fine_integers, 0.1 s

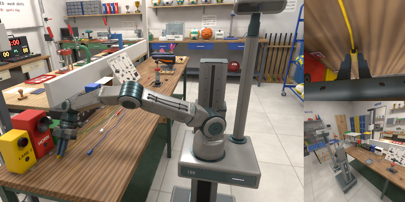R 263 -675 21, 53 -8 -84, 14 99 0, 13. Base. Camera 932 -23 618, -89 -25 -39, -26 97 -4
26333,-67461,2089,1791,25712,-574,1274,0,0,0

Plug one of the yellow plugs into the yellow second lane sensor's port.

26327,-67476,2078,1790,25722,-584,0,1,0,0
